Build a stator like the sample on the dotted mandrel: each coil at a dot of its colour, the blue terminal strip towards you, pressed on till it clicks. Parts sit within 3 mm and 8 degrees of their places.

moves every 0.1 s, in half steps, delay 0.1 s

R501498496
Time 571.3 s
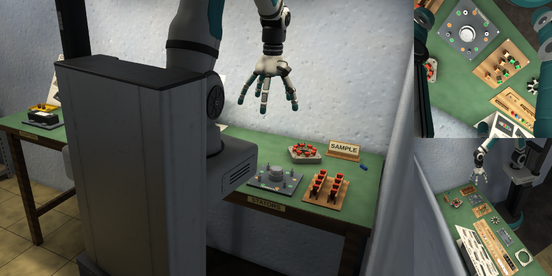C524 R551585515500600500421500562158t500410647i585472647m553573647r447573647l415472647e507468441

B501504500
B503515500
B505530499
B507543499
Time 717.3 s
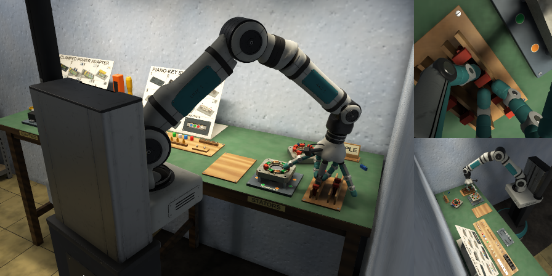C524 R596648502485599509548499588020t500482646i612464629m511515647r491515645l387463629e523531470

Rt500504500m496495499r501497501
Rt500504500r501497501
Rt500501500m499498499r498500501
Rt500508495i499500502m495494495r502496497l502501502
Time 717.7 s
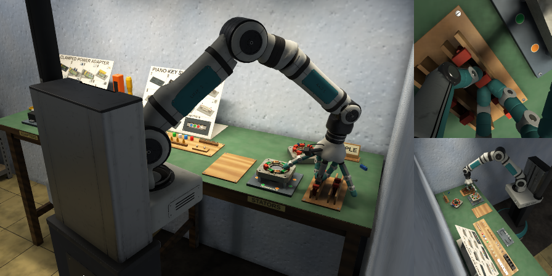C524 R596648502485598509548499588011t500486647i612464629m508511647r493511646l387463629e523531470

Rt500515490i496501503m491488491r506490493l505502505
Rt500520487i494502505m489485488r509486490l506502505
Ri494502505m489485489l506502505
Ri494502505l506502505
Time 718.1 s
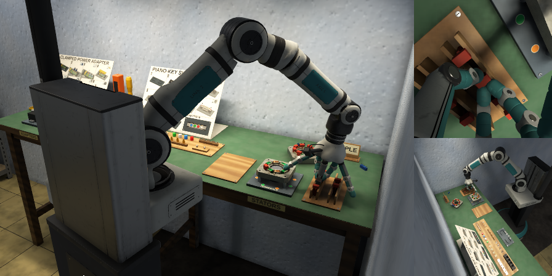C524 R596648502485598509548499588008t500487646i609465632m507510646r494510645l391464632e523531471

Rt500518488i494502505l506502505
Ri494502504l506502505
Ri494502504l506502504
Ri494502504m490485489l503501502
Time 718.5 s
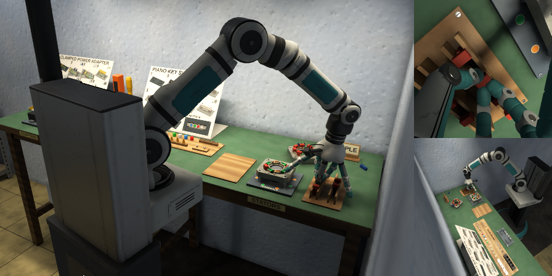C524 R596648502485598509548500588008t500487646i602467637m507510646r494510645l397467638e523531470

R497490499i493502504
R497470499i493502504l503501502
R491448505500506500500t500516489i493502504m491487491r507489492
R480434515500518500500t500513492i494502503m493490493r505491494
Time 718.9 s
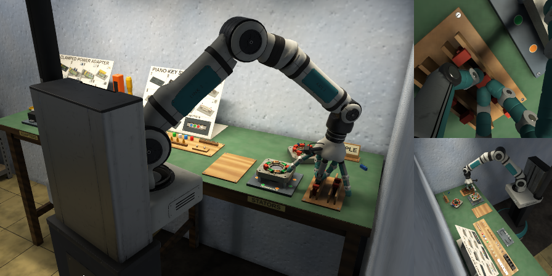C524 R595646502484598509548500588008t500487646i595469642m507510646r494510645l401468640e523530470

R462436530500536500500
R444450545501554502500t500514492m493489493r506490494
R431462556501566502500t500516490m492487491r507489492
R429468559499570503500t500518488m491486490r508487491
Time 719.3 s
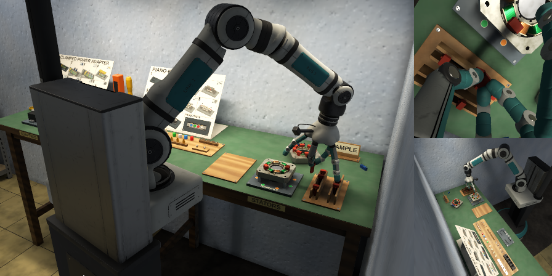C524 R588633508487598512568500573008t500487646i589471645m507510646r494510645l404469642e513521470

R436476554501562502500t500519487m490485489r509487490
R448494544501552502500
R464512530501536502500
R482526515500518500500
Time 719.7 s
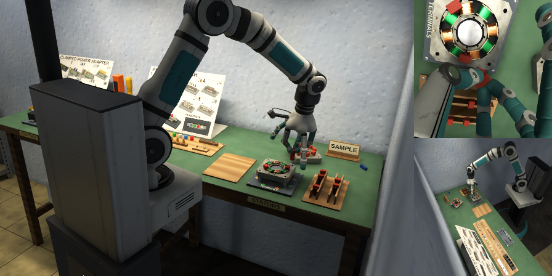C524 R574629521493598517595501532008t500488645i589471645m507510646r494510645l404469642e501514471

R493524505500508500500
R497512499t500516490m491487491r507488492
Rt500512492m493490493r505491494
hold
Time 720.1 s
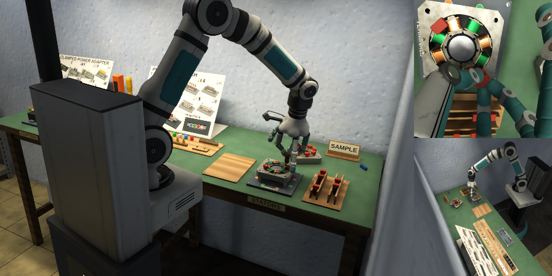C524 R573634522494598517597501526008t500488645i589471645m507510646r494510645l404469642e501515472

hold
R499506498501500497500t500513492
R499514496503502497500
R499522498
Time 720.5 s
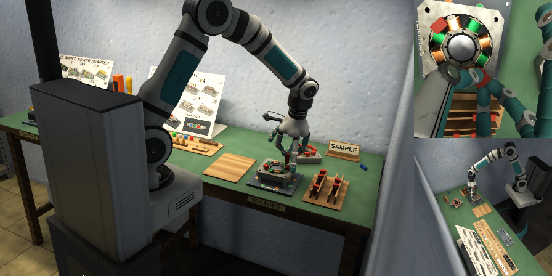C524 R573634522495598517597500526008t500487645i589471645m507510646r494510645l404469642e501515472

R499528498
R500530500
R499524498t500510495m495492495r504493496
R499514498t500503498m498497498r501498498
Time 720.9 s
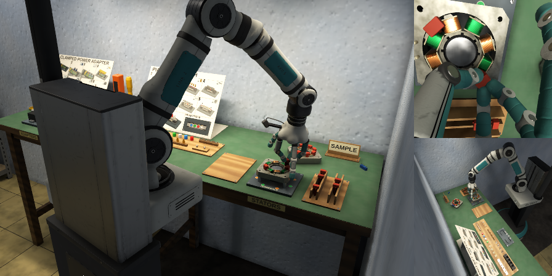C524 R573640522496598518597500525008t500487645i589471645m507510646r494510645l404469642e504517473

Rt500499500m500501500r500501500
Rr500501500
Rm501501500r500501500
Rt500500499r499501500
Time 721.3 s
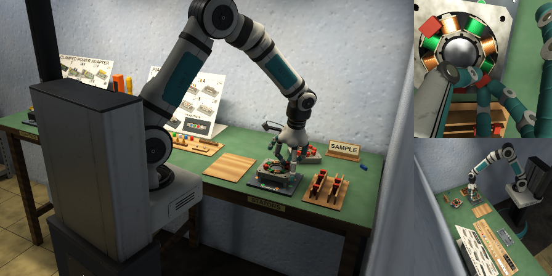C524 R573642522496598518597500525011t500485646i589471645m507511647r493511645l404469642e505517473

Rt500498500m501501500r499501500
Rt500498500
Rt500498500
Ri510497495m502503500r498501501l493498495
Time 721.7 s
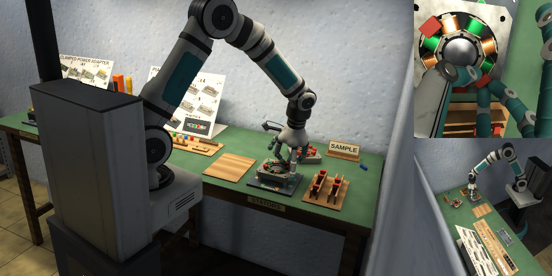C524 R573642522496598518597499525014t500483646i589471645m508512647r492512645l404469642e505517473

Rt500499500i513496492r498502501l488496491
Rt500499501i513496492r497502501l488496491
Ri513496491r498502501l491497492
Rl493498494
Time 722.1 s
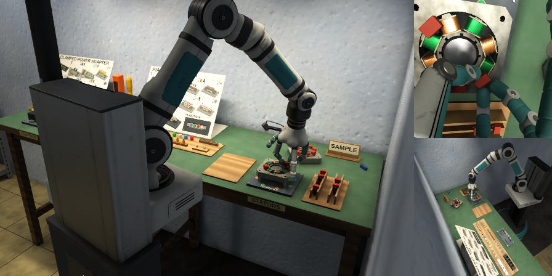C524 R573642522496598518597499525018t500482646i600468639m510514647r491514646l395466636e505517473

Ri507498494m501500500
R499496498i506498495
R499480498
R501464497499498498500t500499500m500501500r499501500l499500499
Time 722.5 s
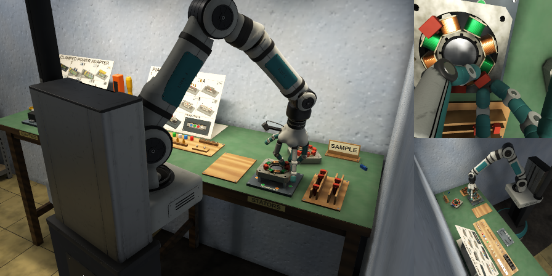C524 R573642522496598518597499525020t500482647i609465632m511515647r490514646l388464630e505517473

R507468491497494499500
R519482483497486499500
R545498465493468498500
R568508446490452497500
